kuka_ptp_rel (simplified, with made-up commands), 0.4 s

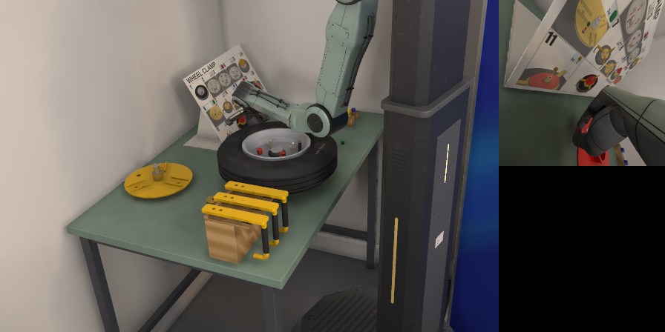R joints 5 9 86 -39 -73 25, 578 -182 768, -25 -36 -90, 82 -57 0, 1, tips 20 42 148, 22 71 150, 8 54 76, -13 52 67. Torso joints 669. Base. Camera -670 1215 1647, 61 -64 -47, -75 -66 -8

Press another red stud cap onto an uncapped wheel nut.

PTP_REL {A1 -6.11, A2 5.51, A3 -14.20, A4 -14.84, A5 -4.61, A6 4.05}
GRIP(0.0)
